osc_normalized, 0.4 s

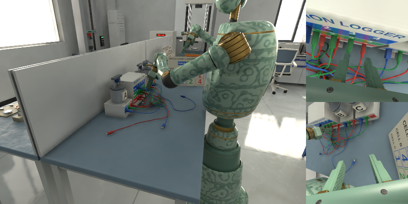R 353 -459 314, 35 56 -75, 26 -83 -49, 50. L 520 -65 113, 39 -1 -92, -1 -100 1, 30. Base. Camera 134 1039 499, 28 -87 -40, -95 -31 1

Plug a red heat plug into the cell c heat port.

[0.000, 0.000, 0.000, 0.000, 0.000, 0.000, 0.09, -0.154, 0.364, 0.396, 0.005, 0.000, -0.001, 0.45, 0.000, 0.000, 0.000]
